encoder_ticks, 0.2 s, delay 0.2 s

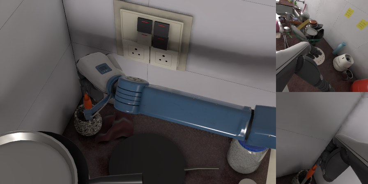R joints 10 19 42 69 -41 -43 64, 548 -943 251, 15 -40 -90, 6 -91 41, 0, tips 30 62 114, 25 66 176, 9 62 106, -14 57 94, -32 55 85. L joints 25 18 -34 90 32 -50 77, 809 -9 378, 10 -81 -58, -91 -32 28, 136, tips 21 15 175, 30 -148 177, 6 -149 178, -18 -150 173, -40 -147 146. Torso joints 845. Camera 711 -219 1185, -26 -54 -80, -90 44 -1
2164,2261,2522,2835,1586,1556,2777,0,30,62,114,25,66,176,9,62,106,-14,57,94,-32,55,85,2330,2256,1660,3073,2408,1481,2921,136,21,15,175,30,-148,177,6,-149,178,-18,-150,173,-40,-147,146,845

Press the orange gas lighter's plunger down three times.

2168,2256,2523,2799,1551,1582,2814,0,30,63,114,24,68,178,9,62,106,-14,57,94,-31,55,86,2330,2255,1660,3073,2408,1481,2921,136,21,15,175,30,-148,177,6,-149,178,-18,-150,173,-40,-147,146,845
